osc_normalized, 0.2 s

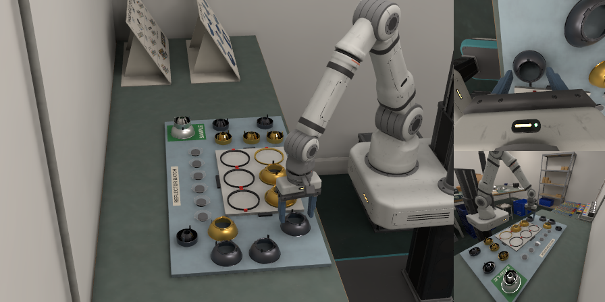R 416 251 54, 0 0 -100, 99 16 0, 72. Base. Camera 772 1612 1166, -10 -83 -54, -99 12 0

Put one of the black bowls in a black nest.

[0.001, 0.002, -0.007, 0.000, 0.000, 0.000, -0.30, 0.000, 0.000, 0.000]
